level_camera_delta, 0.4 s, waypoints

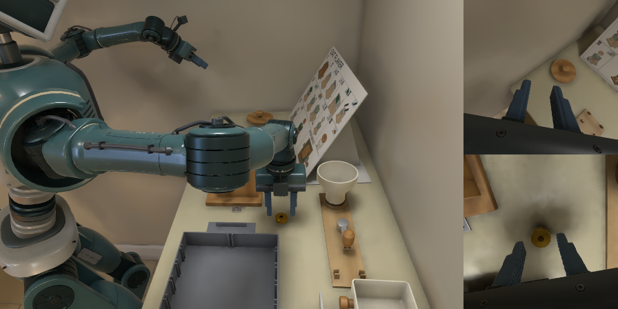R 74 579 678, 1 100 2, 99 0 -10, 44. L -136 382 1241, 60 70 40, 55 0 -83, 29. Base. Camera 618, -4 52 85, 100 8 0

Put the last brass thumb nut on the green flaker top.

R501523500500500500500 L500500500 B500500500
